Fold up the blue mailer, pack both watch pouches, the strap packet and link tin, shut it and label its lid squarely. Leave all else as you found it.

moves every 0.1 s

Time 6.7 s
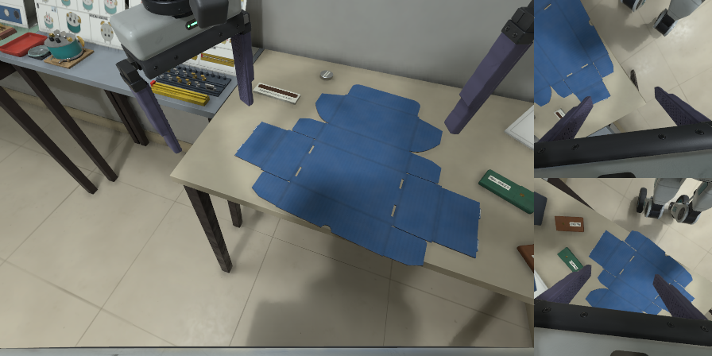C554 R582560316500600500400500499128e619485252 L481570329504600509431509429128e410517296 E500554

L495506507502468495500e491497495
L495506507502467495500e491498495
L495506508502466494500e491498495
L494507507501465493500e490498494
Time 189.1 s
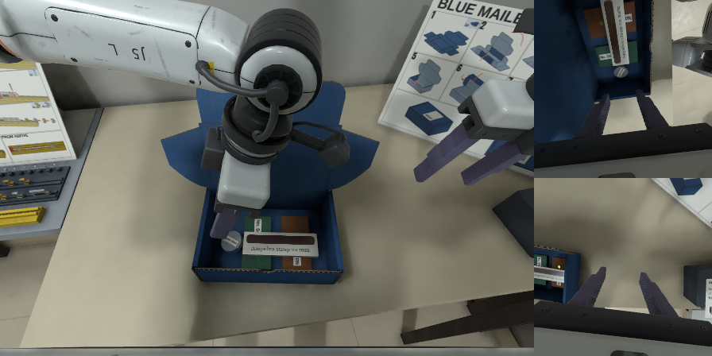C554 R574585314492599515600508498069e636530256 L485591300469595501498500400054e431518303 E500554

hold
hold
L479498499498500494500
L457496497496499488500
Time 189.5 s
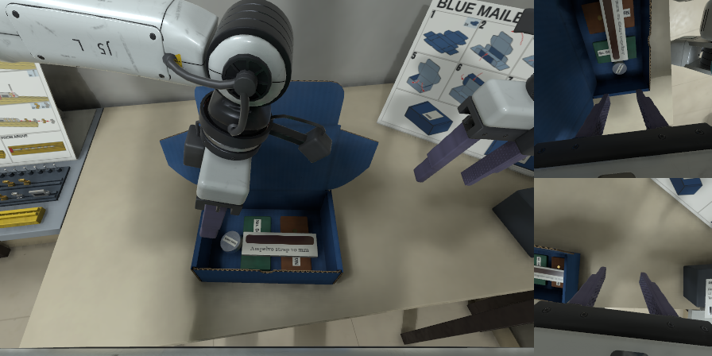C554 R574586314492599515600508498069e635530256 L478591299474597499499499400054e425518301 E500554

L448495496495499486500
L450495496495500487500e426507461
L451494497495500490500
L449494497496499492500
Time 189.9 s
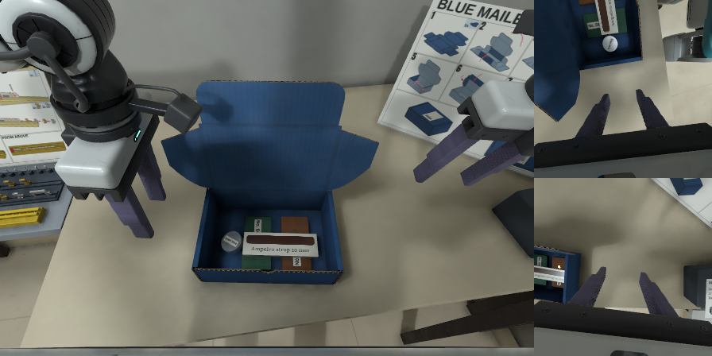C554 R574586314492599515600508498069e636530256 L456588298493599492498492400054e392522285 E500554

L448495497497499495500
L449495500498499497500
L456495512503499501500
L464496526509499505500
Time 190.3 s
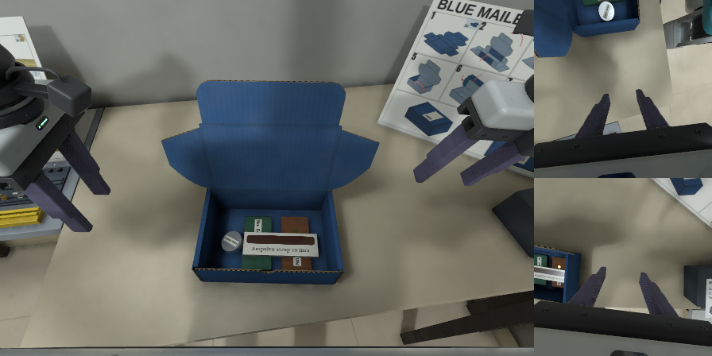C554 R574586314492599515600508498069e636530256 L435586301497600494499494400054e375526265 E500554

L479497537513500508500
L492498539515500509500e508494512
L499499525510500506500
L501500509
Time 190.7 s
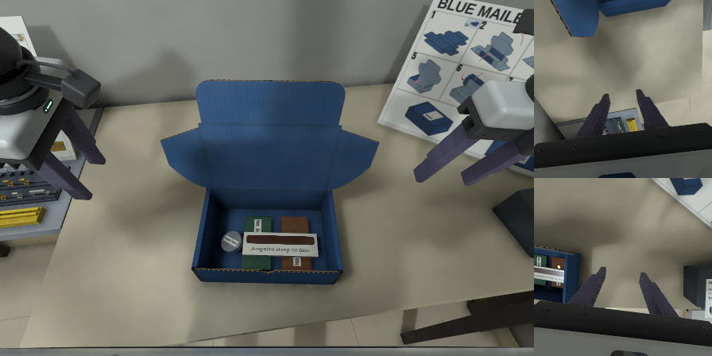C554 R574586314492599515600508498069e635530256 L431585313487599510499510401054e376525266 E500554

L500500502501499501500
hold
hold
B499500500
